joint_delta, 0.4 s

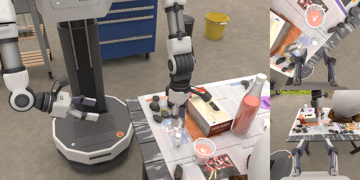R joints 106 -5 80 85 -66 28, 616 -14 228, 4 91 -42, 100 -3 1, 60. L joints 111 4 78 -3 -23 -140, 667 280 152, 17 1 -99, 64 -77 10, 50. Torso joints 723. Camera 1215 -38 803, -74 21 -64, 27 96 0

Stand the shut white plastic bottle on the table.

done
